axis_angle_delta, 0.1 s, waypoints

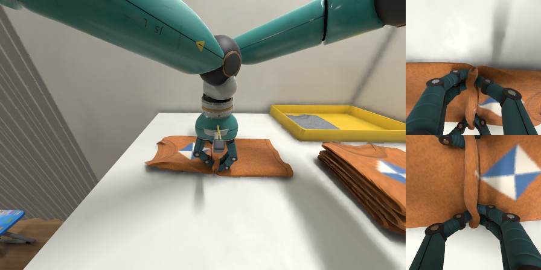R 545 -203 819, -6 6 -100, 41 91 3, 3, tips 0 -10 143, 12 10 145, -12 11 145. L 434 -152 819, 7 -6 -100, 41 91 -2, 4, tips 0 9 143, 12 -11 145, -12 -11 145. Base. Head -20 30. Camera 193 -31 1060, 81 -30 -50, -34 -94 0

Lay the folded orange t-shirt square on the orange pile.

right position: 0.0 0.0 0.8; rotation: -0.43 0.90 -0.10 0.1; gripper: 0.0; thumb: 0.0 1.8 -0.9; index: 0.0 -1.6 -0.7; middle: 0.0 -1.5 -0.6
left position: 0.0 0.0 0.8; rotation: 0.97 -0.21 -0.11 0.1; gripper: 0.0; thumb: 0.0 -1.8 -0.9; index: 0.0 1.6 -0.6; middle: 0.0 1.6 -0.7
head: 0.8 0.0
